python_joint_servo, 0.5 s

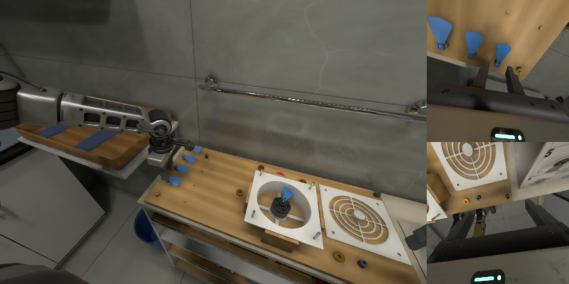R joints 117 77 -122 116 -88 82 -143, 369 -354 970, 0 0 -100, 0 -100 0, 110. L joints 99 58 -124 103 -94 67 142, 419 315 871, -1 7 -100, -99 -12 0, 35. Torso joints 437. Base. Camera 120 30 1321, 73 27 -63, 35 -94 0
right.servo_j([2.034, 1.349, -2.132, 2.023, -1.529, 1.430, -2.498])
right.gripper.move(0.110)
left.servo_j([1.731, 1.013, -2.158, 1.803, -1.639, 1.165, 2.483])
left.gripper.move(0.035)
torso.move(0.437)
base.move(0.000, 0.000, 0.000)

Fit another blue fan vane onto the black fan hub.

left.servo_j([1.679, 0.989, -2.165, 1.774, -1.668, 1.122, 2.482])
left.gripper.move(0.023)
